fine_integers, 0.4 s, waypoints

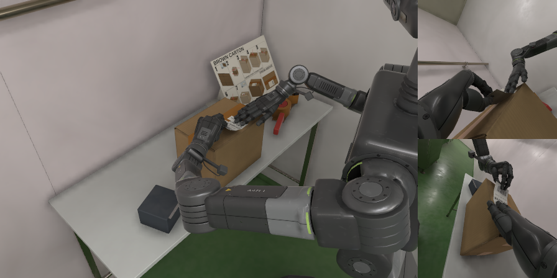R 379 -333 929, 12 14 -98, 60 77 19, 36, tips 56 104 74, 27 149 90, 4 160 92, -18 150 91, -40 124 84. L 472 -183 1004, 5 -90 -43, 3 43 -90, 0, tips 14 -40 124, 24 -49 125, 8 -51 125, -10 -43 56, -22 -42 51. Base. Camera 79 648 1705, 36 -68 -64, -89 -46 -2
37922,-33330,92867,9963,28896,2628,3575,5590,10368,7386,2677,14861,9024,442,16026,9247,-1795,15001,9097,-3992,12419,8392,47229,-18255,100430,59,26089,-16415,0,1425,-3997,12395,2405,-4884,12475,765,-5129,12453,-1019,-4271,5561,-2188,-4195,5108,0,0,0

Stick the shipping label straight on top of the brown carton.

37519,-33401,91637,10044,29388,1564,1897,5598,10364,7388,2780,13790,10276,442,14546,10974,-1692,13863,10365,-3992,12314,8499,47233,-18308,100410,62,26094,-16432,37,1437,-3766,12418,2392,-5016,12500,779,-5256,12469,-1032,-4297,5519,-2122,-4109,5192,3,6,2
